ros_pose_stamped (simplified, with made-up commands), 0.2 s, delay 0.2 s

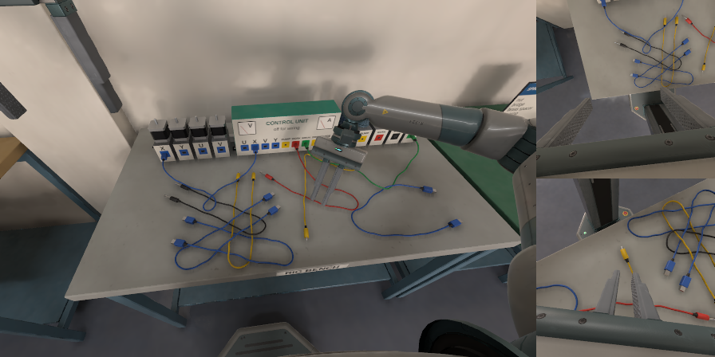R 474 -198 89, -38 31 -87, 63 78 1, 22. L 456 256 423, 0 0 -100, 0 -100 0, 128. Base. Camera 133 -10 590, 65 -8 -75, -12 -99 0
right_pose: {position: {x: 0.4740, y: -0.1983, z: 0.0892}, orientation: {x: -0.320, y: -0.912, z: -0.087, w: 0.241}}
right_gripper: {position: 0.0223}
left_pose: {position: {x: 0.4555, y: 0.2558, z: 0.4230}, orientation: {x: 1.000, y: 0.000, z: -0.001, w: 0.001}}
left_gripper: {position: 0.1280}
base: {forward: 0.0000, left: 0.0000, turn_left: 0.000}

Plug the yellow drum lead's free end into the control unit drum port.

right_pose: {position: {x: 0.4163, y: -0.1573, z: 0.0727}, orientation: {x: -0.082, y: -0.962, z: -0.023, w: 0.260}}
right_gripper: {position: 0.0668}
left_pose: {position: {x: 0.4555, y: 0.2566, z: 0.4228}, orientation: {x: 1.000, y: 0.000, z: -0.001, w: 0.001}}
base: {forward: 0.0001, left: 0.0000, turn_left: 0.000}
